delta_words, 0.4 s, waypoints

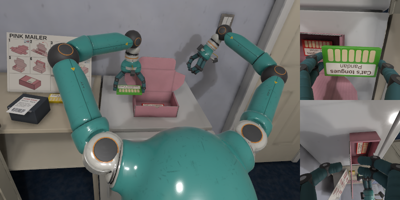R 246 422 945, -53 84 -6, 11 0 -99, 28, tips 0 -23 129, 12 22 131, -12 22 131. L -43 493 826, 0 100 1, -99 0 -12, 114, tips 0 68 146, 12 -63 147, -12 -63 147. Base. Camera 627, 6 55 83, 99 -11 0

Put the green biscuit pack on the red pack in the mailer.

R right 0 open 1t500500500i500500500m500500500 L right 112 down 15 away 20 tipaway 0 close 15t500485503i500513502m500513502 B500500500
